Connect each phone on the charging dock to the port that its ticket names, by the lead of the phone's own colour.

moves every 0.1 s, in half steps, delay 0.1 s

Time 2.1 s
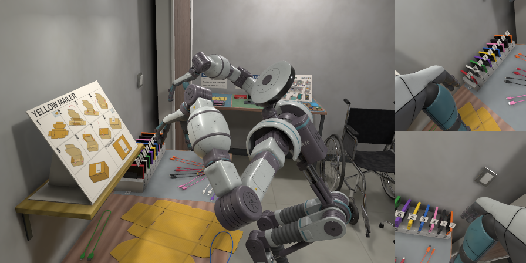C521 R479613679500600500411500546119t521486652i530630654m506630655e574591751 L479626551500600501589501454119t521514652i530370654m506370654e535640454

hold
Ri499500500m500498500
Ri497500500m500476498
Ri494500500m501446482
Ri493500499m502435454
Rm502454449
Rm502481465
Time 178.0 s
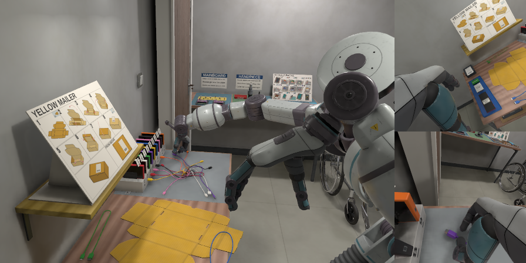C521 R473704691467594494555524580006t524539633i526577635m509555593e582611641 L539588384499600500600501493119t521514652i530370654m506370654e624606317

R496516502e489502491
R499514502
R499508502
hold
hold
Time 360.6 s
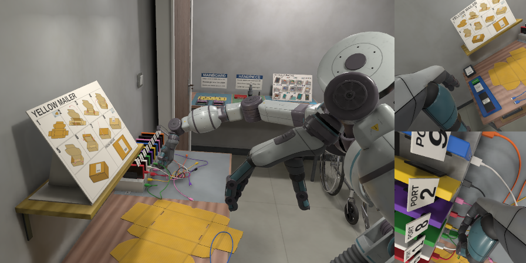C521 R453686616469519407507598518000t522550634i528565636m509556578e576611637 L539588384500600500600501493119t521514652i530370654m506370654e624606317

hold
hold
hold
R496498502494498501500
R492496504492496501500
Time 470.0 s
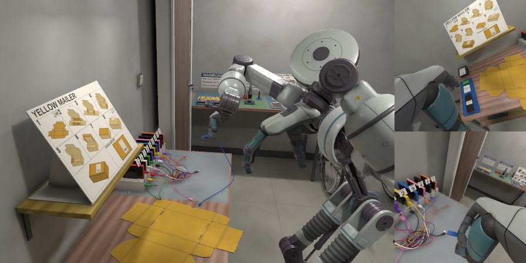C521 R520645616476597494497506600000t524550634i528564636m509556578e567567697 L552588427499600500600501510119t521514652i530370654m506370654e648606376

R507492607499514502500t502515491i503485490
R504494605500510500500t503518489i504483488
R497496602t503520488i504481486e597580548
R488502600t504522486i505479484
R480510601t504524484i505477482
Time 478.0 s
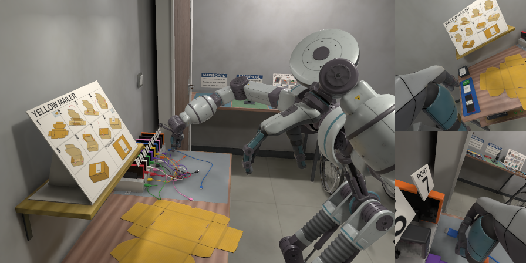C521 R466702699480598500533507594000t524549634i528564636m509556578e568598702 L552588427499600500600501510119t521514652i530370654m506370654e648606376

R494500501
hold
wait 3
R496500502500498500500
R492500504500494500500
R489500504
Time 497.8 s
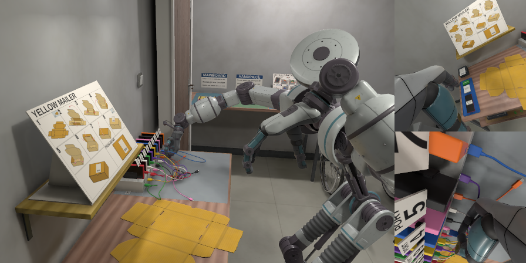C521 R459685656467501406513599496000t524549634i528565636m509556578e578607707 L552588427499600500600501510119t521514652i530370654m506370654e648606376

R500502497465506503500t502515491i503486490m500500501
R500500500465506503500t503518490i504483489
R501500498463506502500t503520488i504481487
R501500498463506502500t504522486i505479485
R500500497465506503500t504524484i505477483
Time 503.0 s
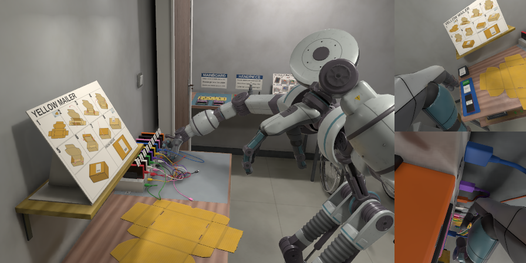C521 R455683660457458420507587451008t524539633i526581635m509554593e573622702 L552588427499600500600500510119t521514652i530370654m506370654e648606376

R516488525521532493500i500497500
R518480519520534490500
R519472512519534489500
R522464507517534488500i500499500
R528464504517534485500i500499500
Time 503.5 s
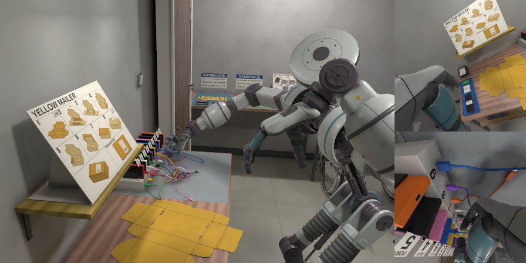C521 R458679666433475431501594465007t524539633i526578635m509554593e592610713 L552588427499600500600501510119t521514652i530370654m506370654e648606376

R535468497515534484500
R543476490512532484500
R541484486508526486500
R534488489504520488500
R527492491504518488500
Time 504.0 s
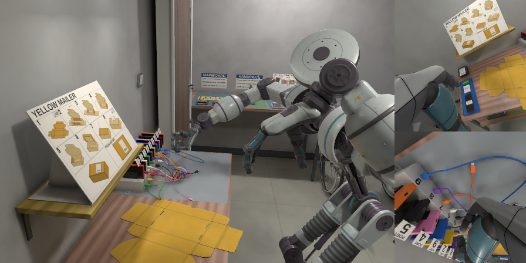C521 R466673665414491450504597475006t524539633i526577635m509554593e612601719 L553588427499600500600501510119t521514652i530370654m506370654e648606376

R527494491506516489500
R527494491505516491500
R526492490503516490500
R526492490503516490500
R526494490505516491500
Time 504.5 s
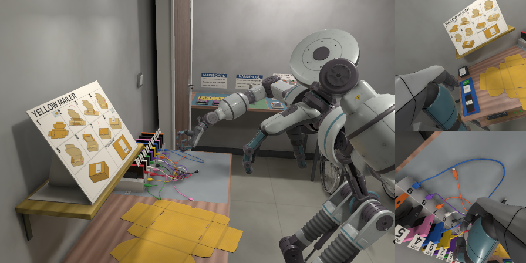C521 R473672663407501463510597478006t524539633i526577635m509554593e619598720 L552588427499600500600501510119t521514652i530370654m506370654e648606376

R530494491505518491500
R533490490506520489500
R537490488505522487500
R542488485507526485500
R549486483508532483500
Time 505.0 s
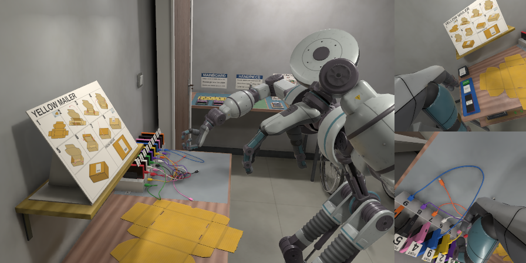C521 R482670661403512480516597481006t524539633i526577635m509554593e624596720 L552588427499600500600501510119t521514652i530370654m506370654e648606376

R553484481509534482500
R552484479508534481500
R545488475506534479500
R537496466503534480500
R526504454500534480500
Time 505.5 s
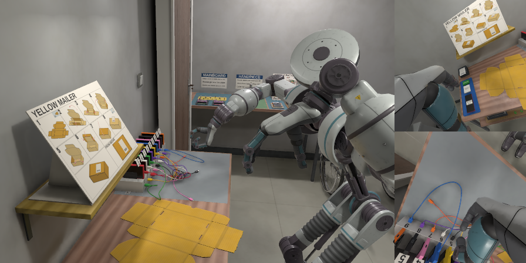C521 R495667657404528510526595481006t524539633i526577635m509554593e624596720 L553587427499600500600501510119t521514652i530370654m506370654e648606376

R515510445497536478500
R508514441496536476500
R507514439496534479500
R505512455497524485500e421512481
Re462500490
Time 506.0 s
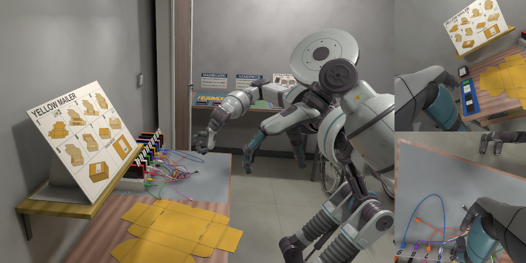C521 R499670644417544536534589470006t524539633i526577635m509554593e601602717 L552588427500600500600500510119t521514652i530370654m506370654e648606376

hold
hold
R504506475497514490500
R505512451495526483500
R505514435495532481500
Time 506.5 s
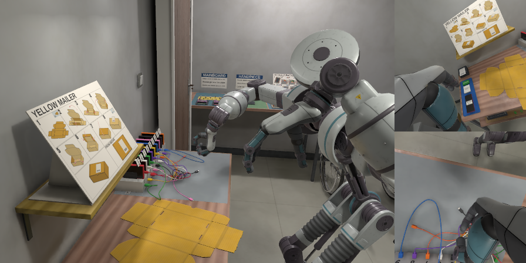C521 R501671641423549542537587466006t524539633i526577635m509554593e594603714 L553587427499600500600501510119t521514652i530370654m506370654e648606376

R506514437493534479500
R508514441489534481500
R510512442487534485500
R509512443485534486500
R507512442485534486500
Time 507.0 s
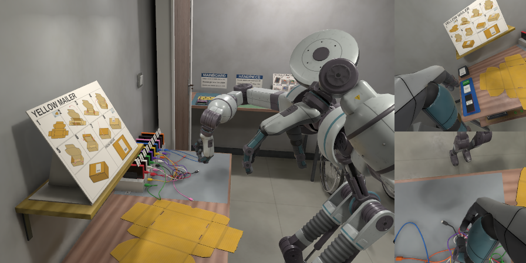C521 R504675626447563556537577448006t524539633i526577635m509554593e572607704 L552587427499600500600501510119t521514652i530370654m506370654e648606376

R506514441484534485500
R508516441484534485500
R508514445485532486500
R505514448485532486500
R497516452483532489500e476510479
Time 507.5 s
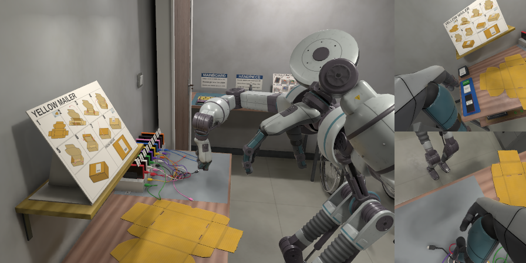C521 R507679611474576560527565429006t524539633i526577635m509554593e560612696 L552588427499600500600501510119t521514652i530370654m506370654e648606376

R489518459481534492500
R481518465479534494500
R478520470478532496500
R477520472477532497500
R477520472478534498500
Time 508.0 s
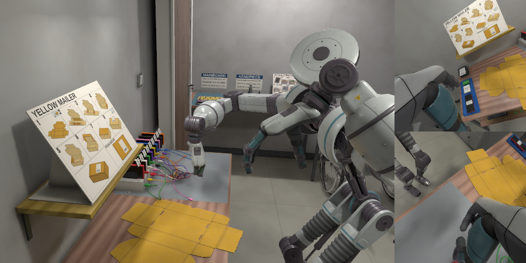C521 R504684600497587550507550414006t524539633i526577635m509554593e556616692 L552588427499600500600501510119t521514652i530370654m506370654e648606376

R477522472480534497500
R477522472480532497500
R477520472478532498500
R477520472479534501500e511512506
R478520473478534506500e515510510
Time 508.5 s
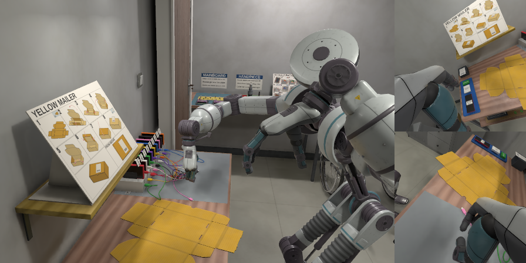C521 R500689592512593534484536408006t524539633i526577635m509554593e557621691 L552588427499600500600501510119t521514652i530370654m506370654e648606376

R480520474481532508500
R486514482487522507500
R492508491492512504500
R494504495495506503500
R495504491495504503500e509518502
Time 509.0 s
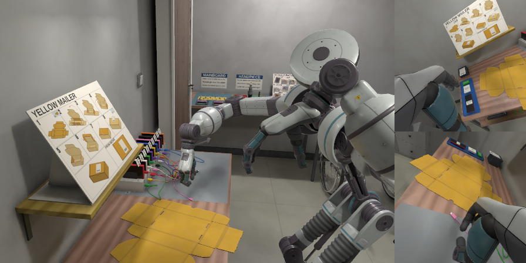C521 R495694586515597518461522411006t524539633i526577635m509554593e560623693 L552588427499600500600501510119t521514652i530370654m506370654e648606376

R497502485496504505500e513556493
R499504489498504503500e522588484
R497506500497506500500e532598485
R495506503497508500500e530588481
R497506498496508502500e524578478
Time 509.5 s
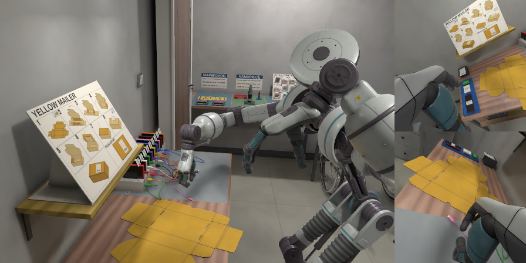C521 R494694584514598513456518412006t524539633i526577635m509554593e564638690 L552588427499600500600501510119t521514652i530370654m506370654e648606376

R495504493498506503500e521568476
R495506493498508503500e525578468
R491508488495512503500e534604450
R491514485492516504500e542624434
R490512484491518505500e544618425
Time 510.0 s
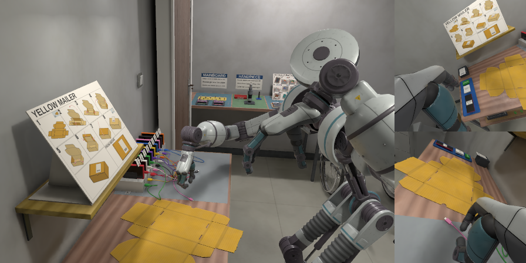C521 R493696582513599507448513415006t524539633i526577635m509554593e571660683 L552588427499600500600501510119t521514652i530370654m506370654e648606376

R488512480489522504500e546620409
R484516475487526507500e553626387
R486520476488524506500e551606393
R491514483493518505500e535566423
R493506489498510503500e520536452
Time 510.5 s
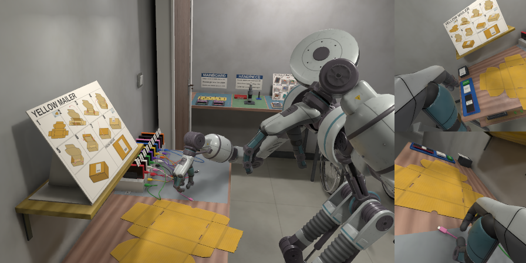C521 R489700576509599493432501427006t524539633i526577635m509554593e584691659 L552587427499600500600501510119t521514652i530370654m506370654e648606376

Re510524467
R498500499
hold
hold
R501500498
R504504495e505512484
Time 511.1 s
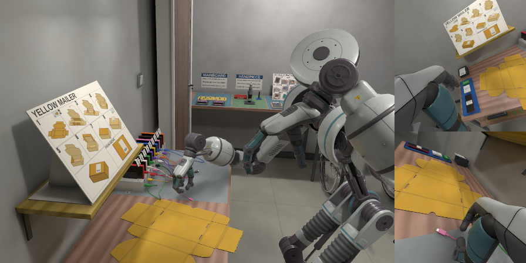C521 R489700576508599493430500429006t524539633i526577635m509554593e587696651 L552588427499600500600501510119t521514652i530370654m506370654e648606376

R509508489499498502500e512522469
R516514480500496500500e518528458
R520518475500496500500e519522466
R516522480502496501500
R511524489
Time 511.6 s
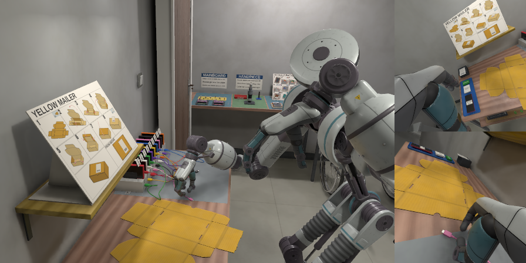C521 R491703572508599492431500427006t524539633i526577635m509554593e590701644 L552587427499600500600501510119t521514652i530370654m506370654e648606376

R507520495
R502518497
R501512498
R501508498
hold
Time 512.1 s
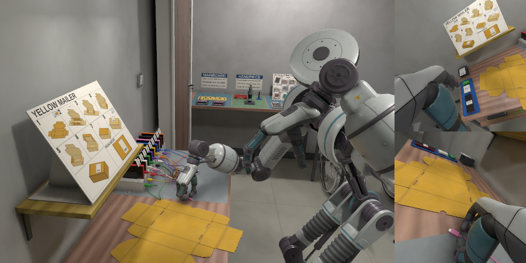C521 R493708570507600493432500427006t524539633i526577635m509554593e593702644 L552588427499600500600501510119t521514652i530370654m506370654e648606376

R500502500
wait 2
R500506500t500503500i501497500
R500510500t500504500i501495500
hold
Rt500503501i500496501
Ri500496501
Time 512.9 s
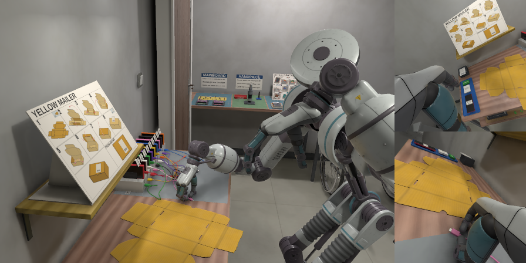C521 R493708570507600493432500427000t524543633i527573635m509554593e594702644 L553588427499600500600501510119t521514652i530370654m506370654e648606376

Rt500502501i500496501
Rt500503500i501495500
Rt501503498i501496498m500500499
Rt501513493i502488493m500500497
R500508500t503521488i504481487m500499496
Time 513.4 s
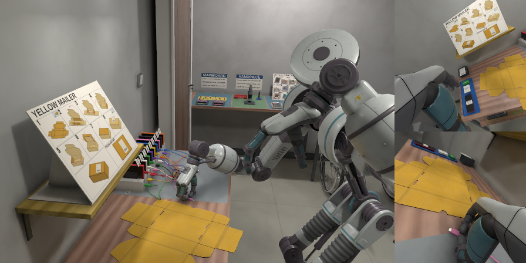C521 R493709570507600493432500427000t525545632i528567634m509554592e594702644 L553588427499600500600501510119t521514652i530370654m506370654e648606376

R500492500t503521488i504481488m500500496
R500480500t503521488m500500496
R500470500t503520489i504482489m500500496e492506478
R500470500t502517491i503484491m500500496e494514459
R501480498t501514493i502487493m500500496e496512466
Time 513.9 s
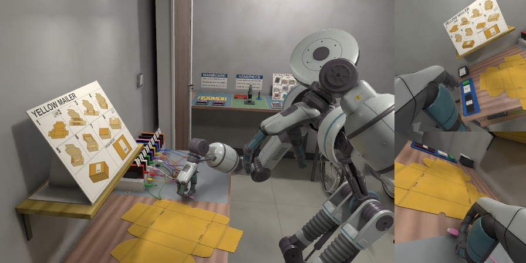C521 R493706570507600493432500427000t525549632i528565634m509554586e593702642 L552587427499600500600501510119t521514652i530370654m506370654e648606376

Rt501511495i502490495m500500496
Rm500500496
hold
Rm500501498
R502498501501498498500m500502498
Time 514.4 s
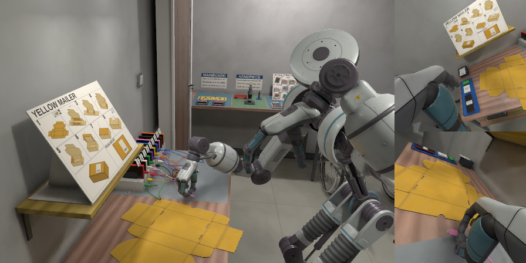C521 R493703570507600493432500427000t526548633i530565635m509554580e592704638 L552587427499600500600501510119t521514652i530370654m506370654e648606376

R506496505504494498500
R513490515508486496500
R522486524512478494500
R528482529517472495500t500512493i500488493
R531480532518468494500t501515492i501486492
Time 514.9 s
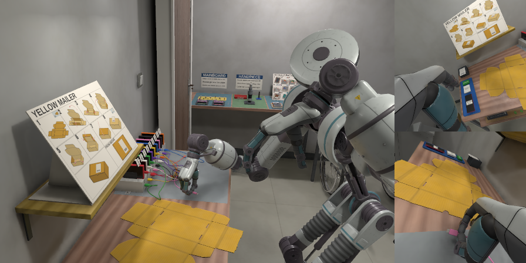C521 R497701574510599501441507419000t526548633i530565635m509556578e589701642 L552588427499600500600501510119t521514652i530370654m506370654e648606376

R533478533519466492500t501517490i501484490
R531478535519466492500t501520488i501482488
R534478534520466490500t503522486i504480486e467458545
R534478534520468490500t504525484i505478484e464442566
R529478538521468493500e464430578
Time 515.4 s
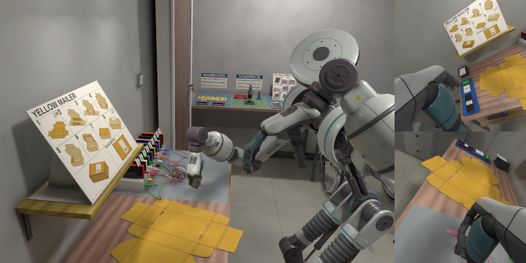C521 R505695584512597522468525408000t525549633i528565635m509556578e582693653 L552587427499600500600501510119t521514652i530370654m506370654e648606376

R525482540521468496500e467428578
R518484542518466499500e473426573
R513486545519468502500i505477484e479424572
R507486549519468505500e483416573
R506488551519468505500t504523485i505478485e485410575
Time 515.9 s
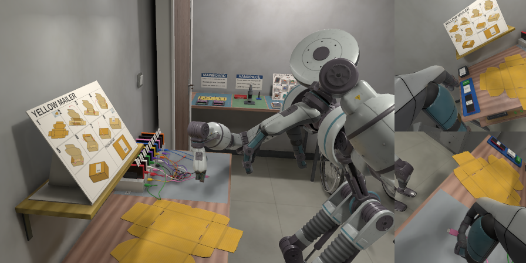C521 R510691596502591542495542409000t525549633i528565635m509556578e574674672 L552588427499600500600501510119t521514652i530370654m506370654e648606376

R505488552518468506500t503520488i504482488e487404571
R508490552518468506500t503522487i504480486e494410563
R508488552519468508500t503524485i505478484e503432548
R506490551519468508500e510454536
R506490551518468506500t503520488i504481487m500500499
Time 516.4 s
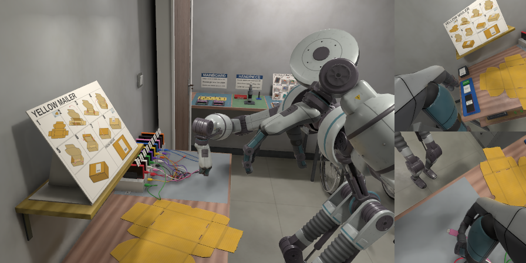C521 R511688610482581555517558420000t525549634i528565635m509556578e572652689 L552587427499600500600501510119t521514652i530370654m506370654e648606376

R506490551518468506500t502516490i503485490m500501498
R506488551519468508500t501513493i502488493
R503488551519468508500m500500501
R499488550517468511500t501513493
R493490551515468514500
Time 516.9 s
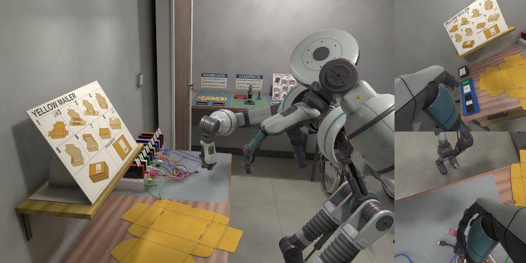C521 R511684623460570559533571438000t526549634i530565636m509557577e577643697 L552588427499600500600501510119t521514652i530370654m506370654e648606376

R491490551513468515500
R489490550512468517500
R486490550511468519500
R486490550511466519500t500514492i500487492
R486490550509466517500t500516490i500485490
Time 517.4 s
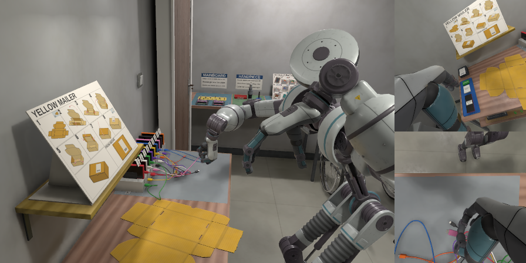C521 R506681636434555550537583457000t526549634i530565636m509556578e589631707 L552588427499600500600501510119t521514652i530370654m506370654e648606376

R486488550508466519500t501519489i502483488
R486488550505468519500t502521487i503480486
R486488547504470518500t503523485i504478484
R492492529501480511500t504525483i505477482
R499498512501490506500
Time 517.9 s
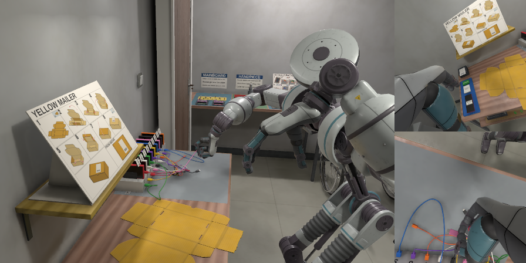C521 R502678648414541532533590473000t525549634i528565636m509556578e605611717 L553587427499600500600501510119t521514652i530370654m506370654e648606376

Rt504524485i505478484
Rt503520488i504481487m500500499
Rt502517490i503484490m500500498
Rt501513493i502488493
Rm500500501
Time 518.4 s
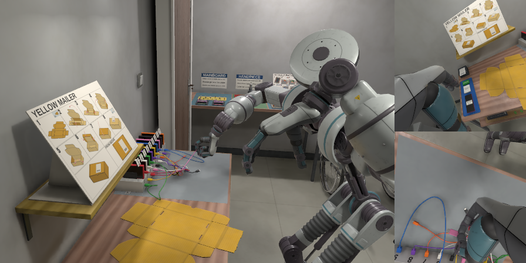C521 R501678648413539530532591474000t525549634i528565636m509556577e608607718 L552588427499600500600501510119t521514652i530370654m506370654e648606376

R500502500
hold
hold
hold
R499500504499498502500
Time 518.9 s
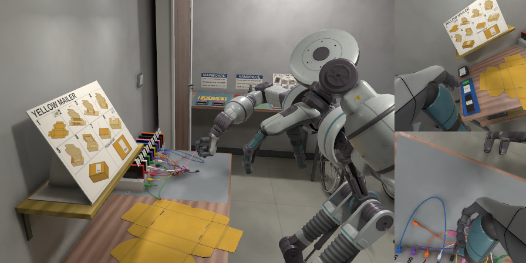C521 R501678648413539530532591473000t527549634i532564636m509556578e608607718 L552588427499600500600501510119t521514652i530370654m506370654e648606376

R497498510499494504500
R494496521499488507500t499514492i498487492
R489494530500480513500t499513492i498489492
R485492539500474520500t499514492i499487492
R483490545498468522500t501517490i502484489
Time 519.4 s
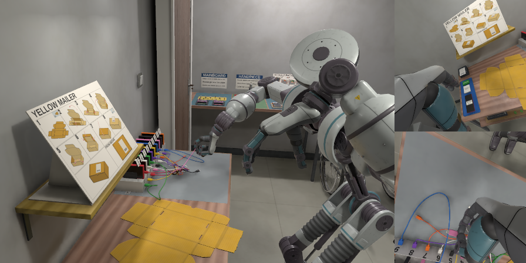C521 R499677652408533521528593476000t525549634i529565636m509556578e613600719 L552588427499600500600501510119t521514652i530370654m506370654e648606376

R483490548498466522500t502519488i503482487
R480490548498466522500t503521486i504480485
R477494546497468520500t504524485i505478484
R472498542492468519500t504526483i506476482
R469502539490466520500
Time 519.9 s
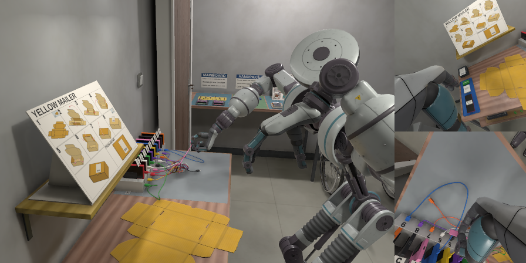C521 R493674662401515493516597480000t525549634i528565636m509556578e622581719 L552588427499600500600501510119t521514652i530370654m506370654e648606376

R465502538490466520500
R465502538490468520500
R463502537490468520500
R463504534490468520500
R463506532488468519500
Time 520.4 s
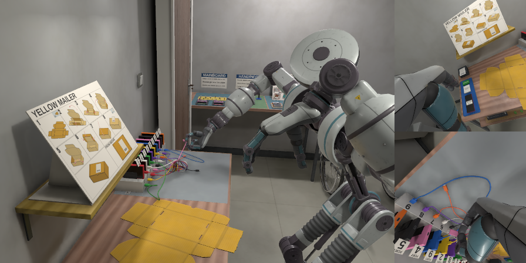C521 R485674670406496465506596474000t525550634i528565636m509556578e620577718 L552588427499600500600501510119t521514652i530370654m506370654e648606376

R463506524486468517500
R466508517486470515500e468558503
R478508508488478509500e476548502
R488506503492486504500e480530500
R493504499495492503500e490522500
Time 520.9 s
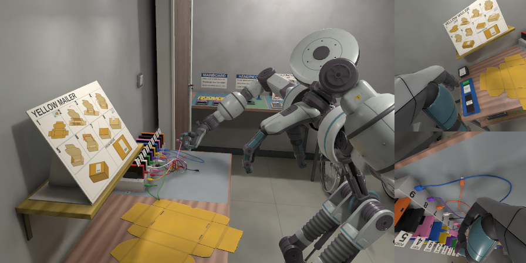C521 R478675674419481445503593464000t525550634i528565636m509556578e612587719 L552587427499600500600501510119t521514652i530370654m506370654e648606376

R494502498496494502500t504524484i505477483e490516500
R494502498496494502500t503520487i504480486m500500499e490514500
R493502499496492502500t502517490i503484489m500500498
R493504499496492502500t501513493i502487492e483508499
R493504499495494503500m500500501e481508498
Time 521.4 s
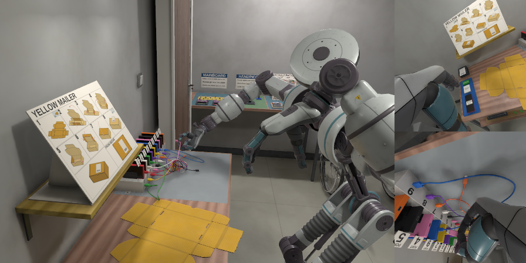C521 R476676673423478440504592461000t525549634i529565636m509556576e609592718 L552588427499600500600501510119t521514652i530370654m506370654e648606376

R494504498495494503500
R494504501496492502500e480508497 Le499500502
R493500502496492502500e472498496
R491504498493490502500e466500491 Le499502502
R492512497493490502500t501515491i501486490e466504491
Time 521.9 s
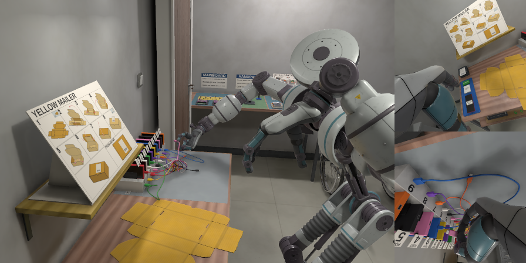C521 R475676673427474437505590457000t526549634i530565636m509556578e605593717 L553588427499600500600501510119t521514652i530370654m506370654e648606376

R490506497493490502500t500513492i500487492
R494510498494492501500t501515491i502486490
R490500497495492503500t500513492i501487492
R487506497491486505500e424488474 Le500502500
R478510496485478506500e389492457 Le500502500
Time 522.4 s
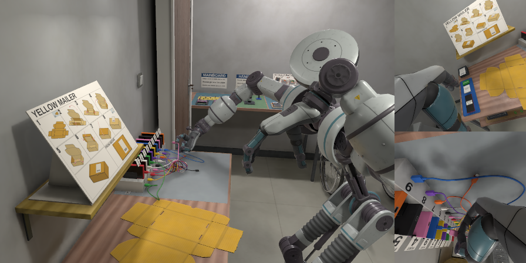C521 R473677672433469433506588453000t525549634i528565636m509557578e595592715 L552587427499600500600501510119t521514652i530370654m506370654e647607376

R471514492482472506500t501516491i502485490m500499501e372512443
R469518491481470508500t502518489i503483488e369534433
R469516491480470510500t502520487i503481486e377552427
R471514492480472510500t503523485i504479484e394570427
R472514493482476506500t504525484i506477483
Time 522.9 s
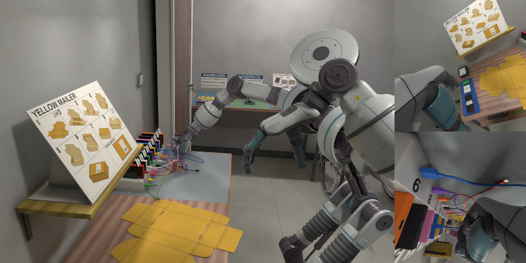C521 R466680670454454424515580442000t525549634i528565636m509556579e564597700 L552588427500600500600500510119t521514652i530370654m506370654e648607376

R474510497486484505500t504526483i505476482
R480510500492490504500
R486506502
R492502501t504524484i505477483
Rt503520487i504480486m500501498e497498495
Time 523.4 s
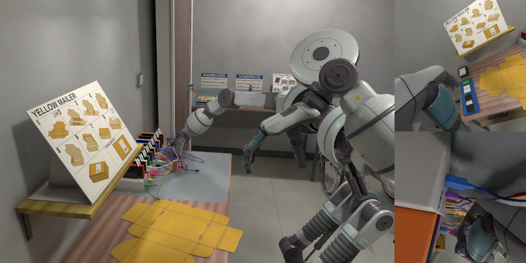C521 R461682669464446424519576438000t525550634i528565636m509556579e551612688 L552588427499600500600501510119t521514652i530370654m506370654e648607376

Rt502517490i503483489m500501497
Rt501513493i502487492m500501498
hold
Rt501513492m500500501
Rm500499502
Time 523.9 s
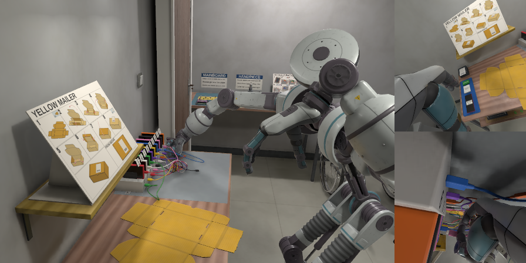C521 R461682669464446424519576438000t526549635i530565636m509557576e550612687 L552588427499600500600501510119t521514652i530370654m506370654e647607376

R499500502e495498493
R495500503e481502482
R492502504498498499500e466508466
R491500505498496499500e454510449
R492498504t500514492i500486491e457508451
